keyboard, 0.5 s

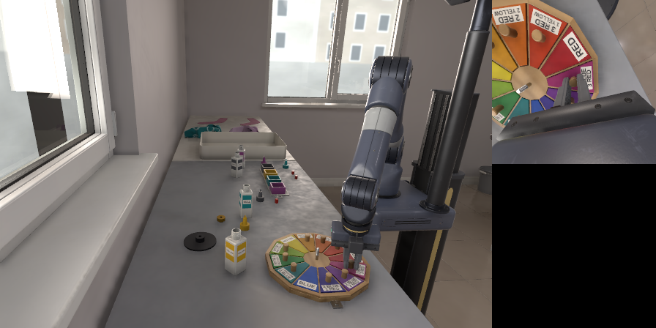R 292 495 677, 10 98 17, 97 -6 -25, 14. Base. Camera 531, 1 32 95, 100 -3 0

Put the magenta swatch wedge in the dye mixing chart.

> d1 f5 i1 j3 x14
